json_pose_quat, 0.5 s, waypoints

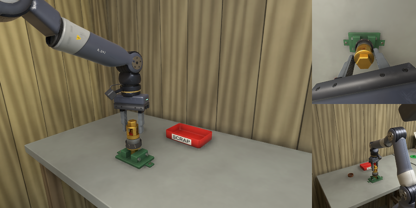R 489 -164 117, -1 0 -100, -1 100 0, 51. Base. Camera -58 -477 374, 89 37 -27, 37 -93 -3
{"arm": {"position": [0.489, -0.164, 0.117], "rotation": [0.007, 0.007, -1.000, 0.000], "gripper": 0.051}, "base": [0.000, 0.000, 0.000]}

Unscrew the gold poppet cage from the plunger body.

{"arm": {"rotation": [0.005, -0.493, -0.870, 0.003]}}
